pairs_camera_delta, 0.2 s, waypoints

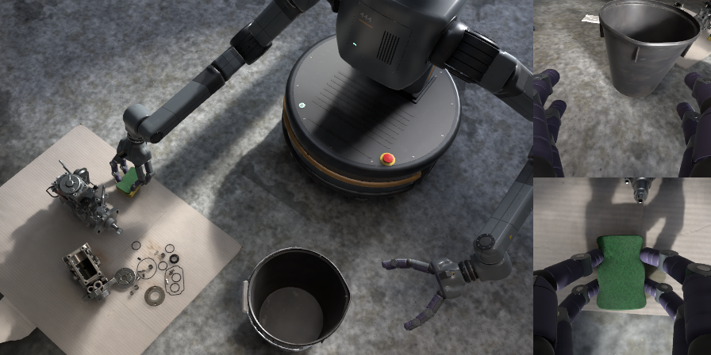R -474 7 2003, -25 73 64, -84 -49 24, 44, tips 22 -31 176, 22 32 176, -22 33 176, -22 -35 176. L 371 326 1602, -88 38 28, -26 -88 38, 151, tips 22 88 176, 22 -88 176, -22 -88 176, -22 88 176. Camera 1823, 3 -47 -88

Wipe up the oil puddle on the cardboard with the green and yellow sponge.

R: position x=-26 y=-16 z=+10 rotation rx=+0.3 ry=+0.0 rz=+0.1 grip=-15 thumb thumb_x=+0 thumb_y=+3 thumb_z=-1 index index_x=+0 index_y=-2 index_z=+0 middle middle_x=+0 middle_y=-4 middle_z=-1 ring ring_x=+0 ring_y=+6 ring_z=-1 | L: position x=+0 y=+0 z=+0
